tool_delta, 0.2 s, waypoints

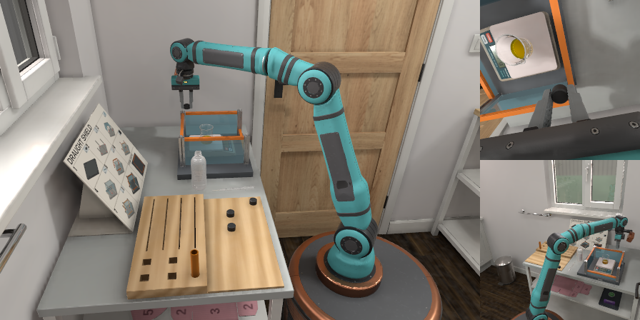R -208 576 1442, 0 100 -1, -99 0 -11, 24. Base. Camera 1572, 1 50 87, 100 -2 0

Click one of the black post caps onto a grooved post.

R454519506500500500476 B500500500
